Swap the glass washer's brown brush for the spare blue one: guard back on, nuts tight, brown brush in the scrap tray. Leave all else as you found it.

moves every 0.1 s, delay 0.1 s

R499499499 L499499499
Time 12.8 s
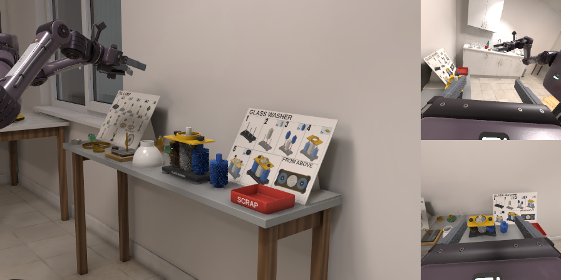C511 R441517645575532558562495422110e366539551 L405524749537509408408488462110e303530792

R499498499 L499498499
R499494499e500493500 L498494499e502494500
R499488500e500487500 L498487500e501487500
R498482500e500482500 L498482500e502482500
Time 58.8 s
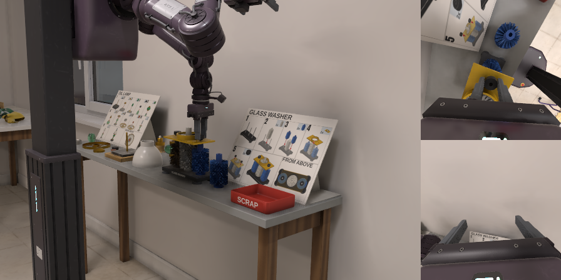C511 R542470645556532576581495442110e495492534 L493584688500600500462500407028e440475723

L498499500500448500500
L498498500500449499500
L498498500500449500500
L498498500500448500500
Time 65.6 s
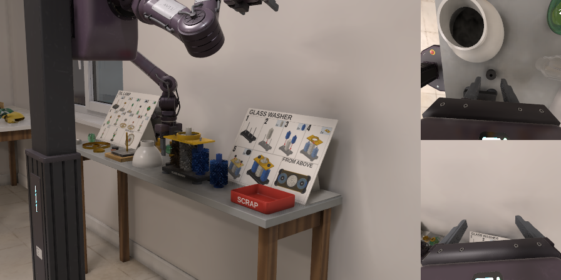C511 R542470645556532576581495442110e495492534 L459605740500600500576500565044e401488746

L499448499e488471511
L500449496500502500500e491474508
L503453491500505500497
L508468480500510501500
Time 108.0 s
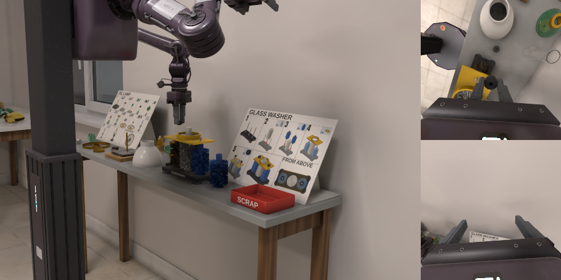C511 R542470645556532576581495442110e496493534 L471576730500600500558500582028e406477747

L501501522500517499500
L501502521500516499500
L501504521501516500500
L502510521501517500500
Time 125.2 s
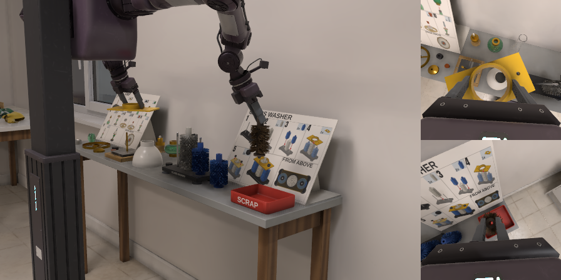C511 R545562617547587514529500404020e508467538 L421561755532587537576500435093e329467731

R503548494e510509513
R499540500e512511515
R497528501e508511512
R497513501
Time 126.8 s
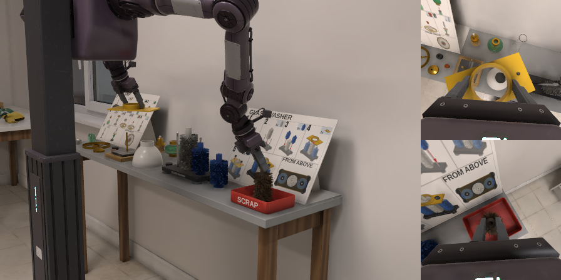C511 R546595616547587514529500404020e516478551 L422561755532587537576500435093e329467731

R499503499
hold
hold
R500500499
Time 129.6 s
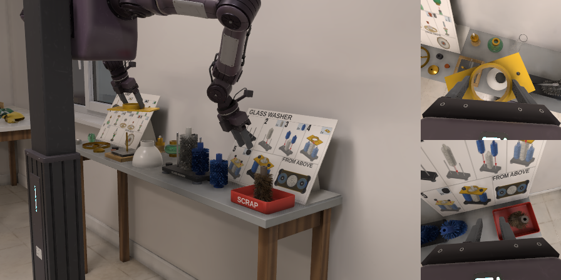C511 R529581642540587528557500418037e520477558 L422561756532587537576500435093e329467731

R471499541500485500500
R471499542501485500500
R473503540501485500500
R475508537500486500500
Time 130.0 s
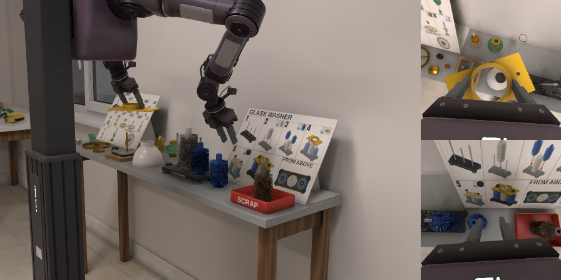C511 R517581660533587536574500433037e524481573 L421561755532587537576500435093e329467731

R482514526500491500500
R492519510500496500500
R498515500
R500507497
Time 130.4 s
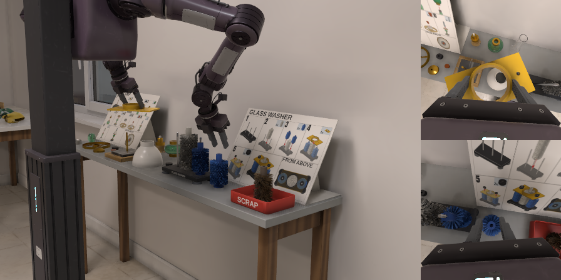C511 R512588668530587539580499440037e525486582 L421561756532587537576500435093e329467731

Re501498502
hold
hold
hold
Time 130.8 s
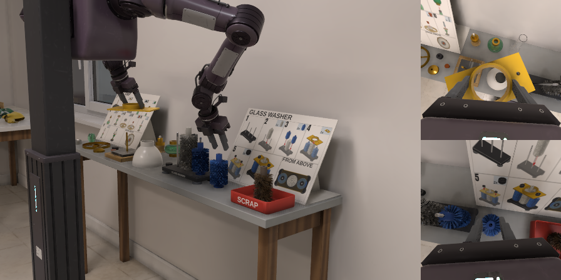C511 R512588667530587539580499440037e525486582 L421561755532587537576500435093e329467731

hold
R497508497
R496516497
R498517498
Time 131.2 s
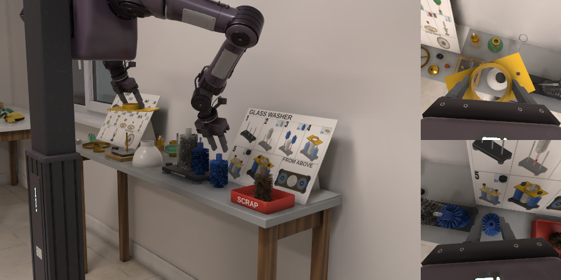C511 R511592667530587539580499440037e524488583 L421561755532587537576500435093e329467731

R500514499
R499509498
hold
hold
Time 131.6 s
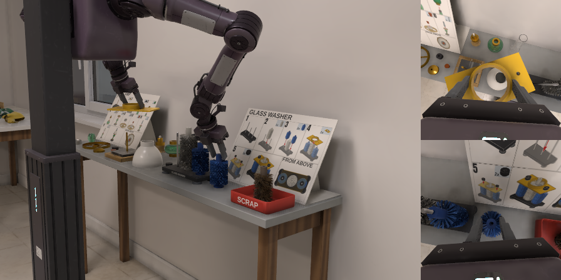C511 R511597667530587539580499440037e524490584 L421561756532587537576500435093e329467731

R500499499500500500472
hold
hold
hold
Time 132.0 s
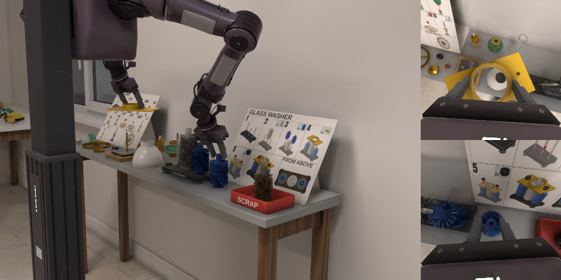C511 R511596667530587539580499440037e524490585 L421561756532587537576500435093e329467731

hold
hold
hold
hold
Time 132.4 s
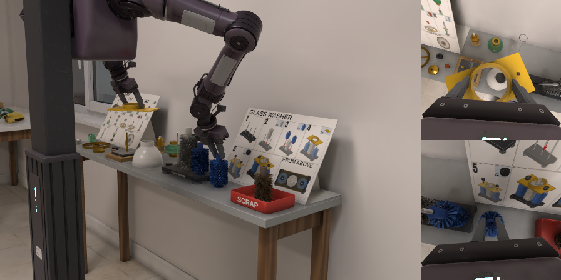C511 R511596667530587539580499440020e524490585 L421561756532587537576500435093e329467731

R500487498
R500472498
R500459499
R500452499e505479489
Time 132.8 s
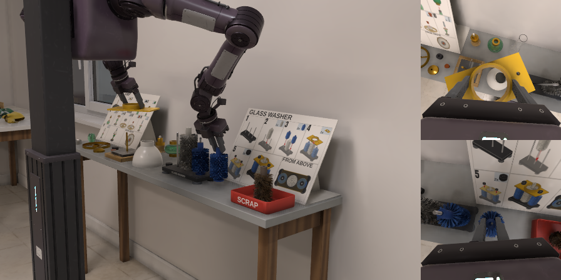C511 R511586667530587539580499440020e525485580 L421561756532587537576500435093e329467731

R500448500e505478491
R499447501e504480495
R496447504500500500500e504480504
R493449508e505480514
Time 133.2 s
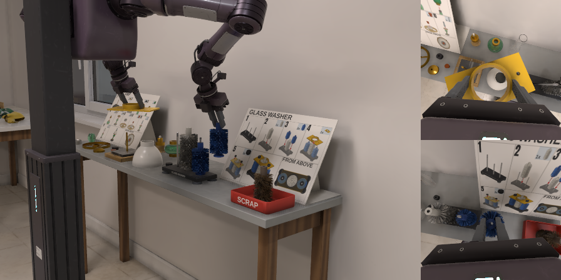C511 R510562668529587539580500440020e526476578 L421561755532587537576500435093e329467731

R486455517500501500500e505482532
R478463527
R472474534500501500500
R469483539e494480567
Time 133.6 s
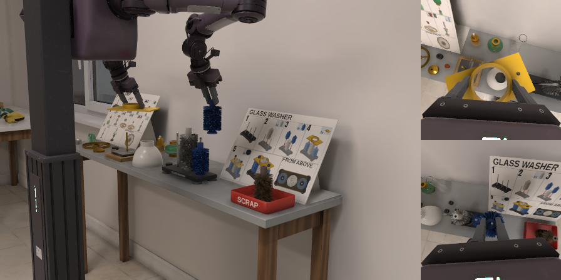C511 R502546679530587539579500439020e528469596 L421561755532587537576500435093e329467731

R467489540500501500500e486469571
R467492539500501500500e477464567
R467495538500501500500e470469561
R468495539500501500500e467481554
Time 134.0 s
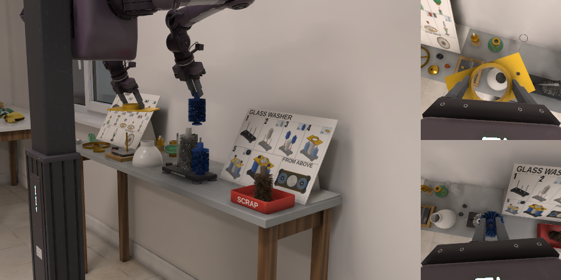C511 R487543697531587538578499438020e518455626 L421561756532587537576500435093e329467731

R468494539e464484547
R468496538501501500500e464491541
R473505532e469503533
R479514524
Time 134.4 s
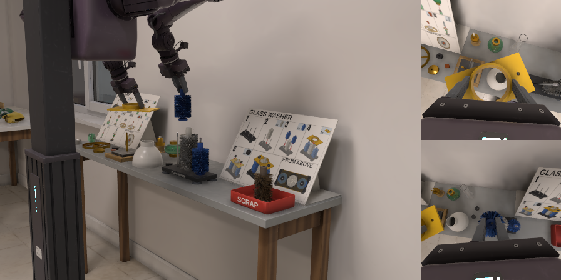C511 R473543715531587537577499437020e502452645 L421561756532587537576500435093e329467731

R489519512
R497521502
R501516497
R500509497e501512501
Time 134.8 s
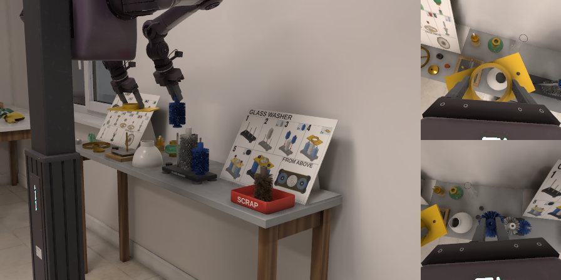C511 R471552718531587538577500437020e499457649 L421561756532587537576500435093e329468731

R499504498e501511501
R499503499500501500500
hold
hold
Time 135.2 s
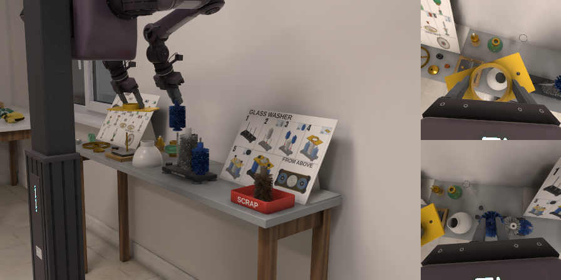C511 R471553718532587537577500436020e499460649 L421561756532587537576500435093e329467731

hold
hold
R501500498
R501501498
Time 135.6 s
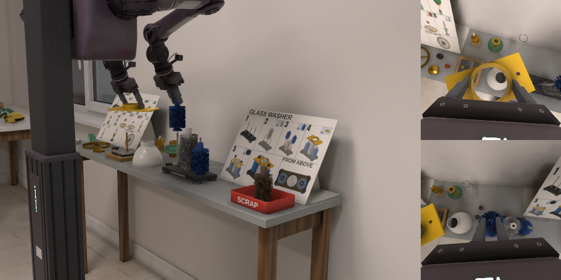C511 R471554718532587537577500436020e499460649 L421561755532587537576500435093e329467731

R501502498
R500503498
R500503498
R500503498
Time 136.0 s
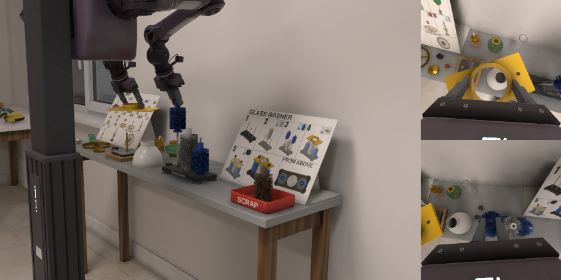C511 R471555718532587537577500436020e499461649 L421561756532587537576500435093e329467731

R500503498
R500504499
R500503499
hold
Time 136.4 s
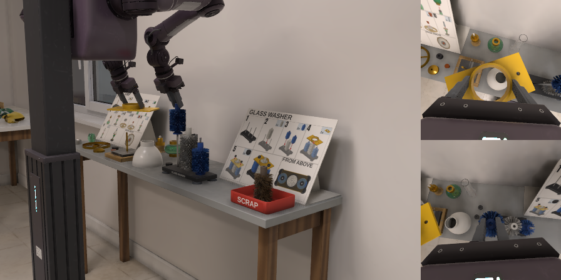C511 R471557718531587537577500436020e499462649 L421561756532587537576500435093e329467731

hold
R500509498
R500519498
R500526499
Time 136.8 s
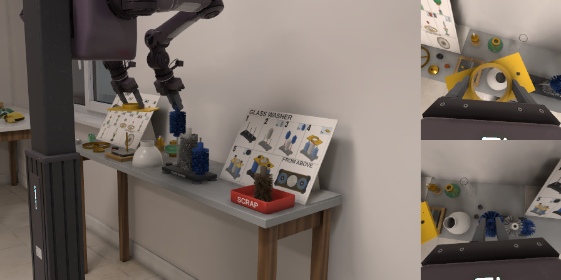C511 R471562718531587537577500436020e498465649 L421561755532587537576500435093e329467731

R500529499
R500532498
R500534498e497529499
R500534498e497535496
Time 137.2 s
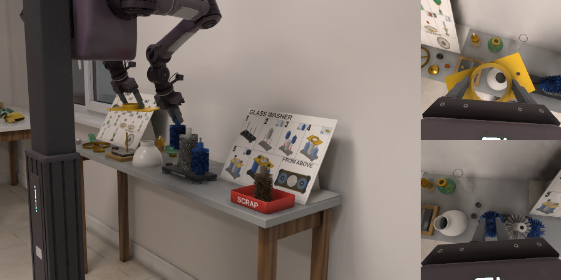C511 R471576718532587537577499436020e497475650 L421561756532587537576500435093e329467731

R500533498e498533494
R500526498e497523496
R500518499e497516497
R500511499e498514496
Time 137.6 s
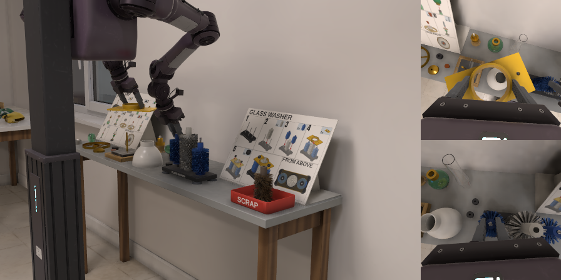C511 R471589718531587537577500436020e496486648 L421561756532587537576500435093e329467731

R500507498e499512496
R500503498
hold
hold
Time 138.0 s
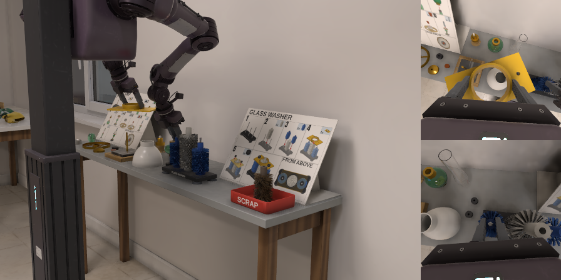C511 R471590718532587538577500436020e496489647 L421561755532587537576500435093e329467731

hold
R500499499
hold
hold
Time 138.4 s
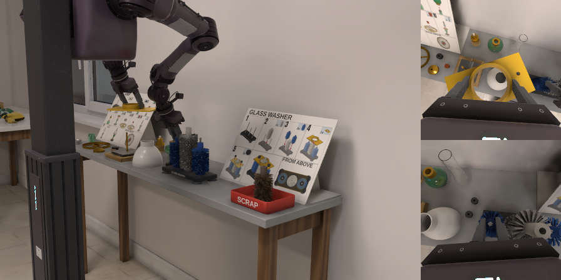C511 R471590718531587537577500436020e496489647 L421561756532587537576500435093e329467731

hold
hold
hold
hold
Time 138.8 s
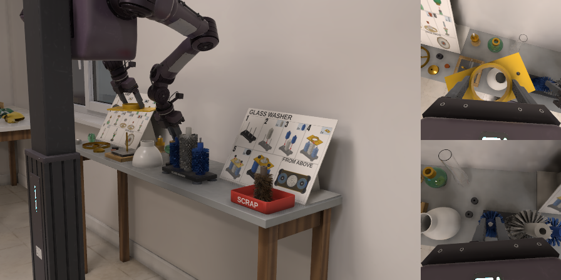C511 R471590718531587537577500436020e496489647 L421561756532587537576500435093e329467731

hold
R500499498500500500514
hold
hold
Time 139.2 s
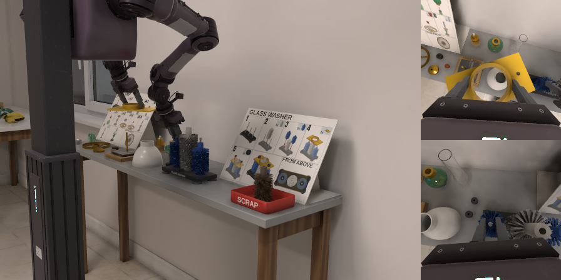C511 R471590718531587537577500436020e496489647 L421561756532587537576500435093e329467731

R500499499
hold
hold
R499496498
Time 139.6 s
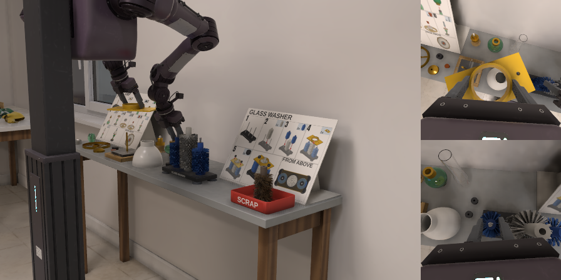C511 R471590718531587537577500436034e496489647 L421561756532587537576500435093e329467731

R500484498
R501471499
R500460499
R501454495500500500503 L502499496
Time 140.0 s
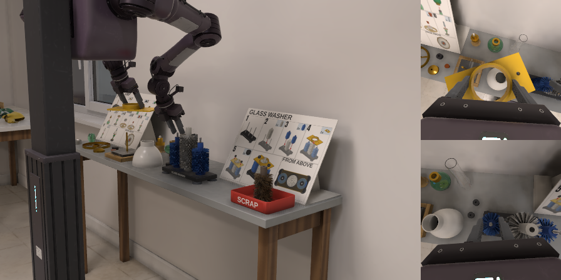C511 R471579718531587538577500436034e499484646 L421561756532587537576500435093e329467731

R507458484500501500500 L511498488500503500500
R513467472499502501508 L522498479500507500500
R519481462499502501500 L532498471500509500500
R522493456499503501506e525490473 L538499467500510500500
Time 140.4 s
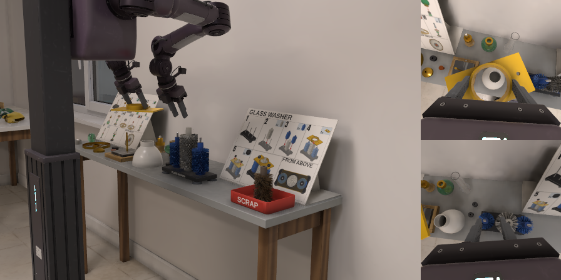C511 R476564707531588537576500435042e509476638 L430561748535587534570500428093e337468737

R523498454499504501500 L539499465500511500500
R522499453499503500505 L538498466500511500500
R521499453499503500500 L537498466500511500500e552500521
R521499454499503501504 L537498465500511500500e556500516
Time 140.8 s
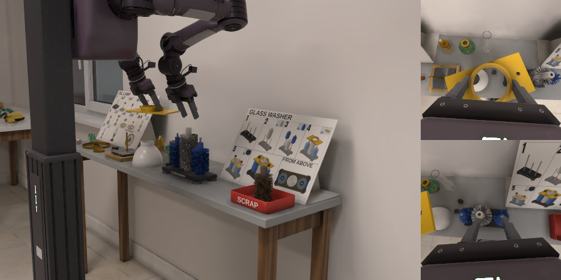C511 R486564687532588534572500431051e520473623 L448561733540588527557500418093e358469748

R522499454499503501500 L537498465500511500500
R522498454499503501504 L538499465500511500500
R522498454499503501500 L538499466500510500500
R522499454499503500505 L537499465500510500500
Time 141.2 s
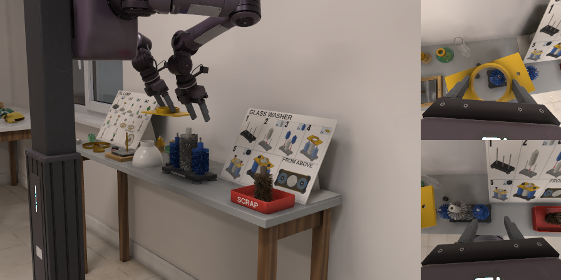C511 R497563667532589531569501428059e527470601 L465561718544588520542500409093e383470752

R521499454499503500500e503491442 L537498465500511499500e550501495
R521498454499503501504e497489436 L535501467500511499500
R521498455499503501500 L527514475500508500500
R519498458499503501500 L518525483500505500500
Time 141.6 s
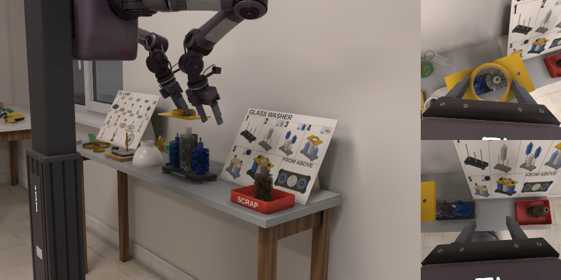C511 R507563647533590529566500425068e526467572 L481564705546588513528500404093e403473749

R515498467499503500500 L507529492
R510499478e483506461 L500527499500501499500
R504499490500501500500e489505478 L497519502
R500500497500500500503 L497509502
